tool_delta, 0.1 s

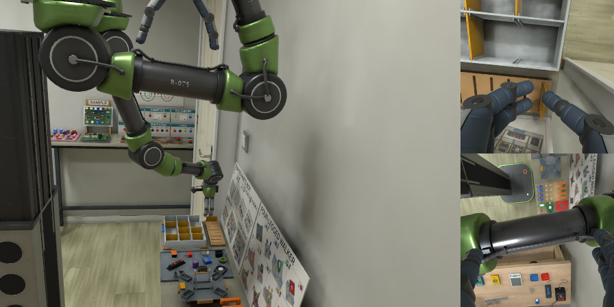R -105 7 774, 0 100 0, 98 0 19, 126, tips 0 -75 146, 12 74 147, -12 74 147. L -46 763 1516, -1 100 -2, -19 2 98, 10, tips 0 14 145, 12 -13 146, -12 -13 147. Base. Camera 1625, 2 30 95, 100 -8 0

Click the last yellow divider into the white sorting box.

R500499500500500500500 L477506498497499501501t500500500i500500500m500499500 B500500500
